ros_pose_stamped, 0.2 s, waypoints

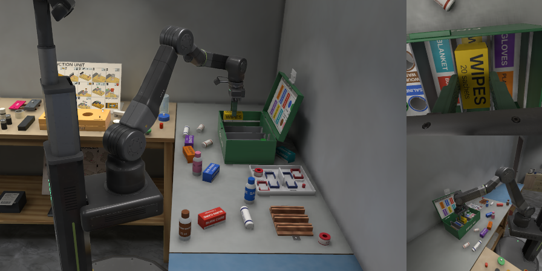R 639 211 953, 0 0 -100, 38 93 0, 39. Base. Camera -279 -1318 1642, 41 81 -42, 90 -43 4
pose: {position: {x: 0.6394, y: 0.2106, z: 0.9535}, orientation: {x: 0.192, y: 0.981, z: -0.002, w: 0.002}}
gripper: {position: 0.0387}
base: {forward: 0.0000, left: 0.0000, turn_left: 0.000}

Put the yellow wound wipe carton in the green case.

pose: {position: {x: 0.6386, y: 0.2089, z: 0.9215}, orientation: {x: 0.192, y: 0.981, z: -0.003, w: 0.001}}
gripper: {position: 0.0348}
